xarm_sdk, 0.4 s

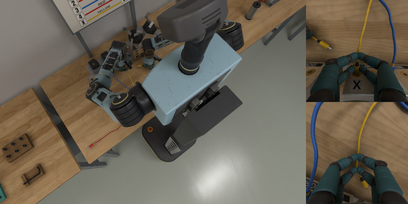R 398 -84 16, -1 -2 -100, -53 85 -1, 0, tips 19 -3 131, 19 6 131, -19 7 132, -19 -6 132. L 466 66 62, 1 0 -100, -2 100 0, 0, tips 19 6 127, 19 -4 127, -19 -11 129, -19 11 129. Base. Camera -114 265 1147, 25 -18 -95, -60 -80 -1
right.set_servo_cartesian([397.6, -84.4, 16.2, -179.6, -1.1, -148.0])
right.set_gripper_position(0)
right.move_thumb(18.5, -3.4, 130.7)
right.move_index(18.6, 6.2, 131.1)
right.move_middle(-18.6, 6.7, 131.8)
right.move_ring(-18.6, -6.0, 132.1)
left.set_servo_cartesian([466.3, 66.4, 61.9, -179.9, 0.6, -178.6])
left.set_gripper_position(0)
left.move_thumb(18.8, 6.1, 126.6)
left.move_index(18.6, -3.8, 126.6)
left.move_middle(-18.6, -11.3, 129.2)
left.move_ring(-18.6, 11.5, 129.3)
base.move(0.0, 0.0, 0.0)

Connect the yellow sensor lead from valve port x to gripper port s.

right.set_servo_cartesian([396.2, -84.6, 13.0, -180.0, -1.7, -147.9])
right.set_gripper_position(230)
right.move_thumb(18.6, -25.0, 130.4)
right.move_index(18.6, 24.4, 130.4)
right.move_middle(-18.6, 23.8, 130.2)
right.move_ring(-18.6, -23.7, 130.3)
left.set_servo_cartesian([466.2, 66.7, 61.8, -179.9, 0.6, -178.6])
left.move_thumb(18.5, -20.1, 107.9)
left.move_index(18.6, 32.9, 90.9)
left.move_middle(-18.6, 33.4, 87.6)
left.move_ring(-18.6, -33.8, 87.5)
base.move(0.2, 0.0, 0.0)
